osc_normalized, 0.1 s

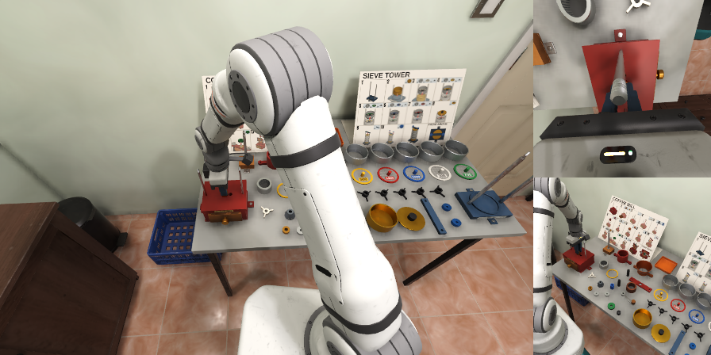R 453 334 95, -1 0 -100, -99 -15 0, 14. Base. Camera 0 158 730, 63 5 -78, 8 -100 0

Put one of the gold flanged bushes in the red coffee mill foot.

[0.068, -0.011, 0.110, 0.000, -0.006, 0.131, 0.75, 0.000, 0.000, 0.000]
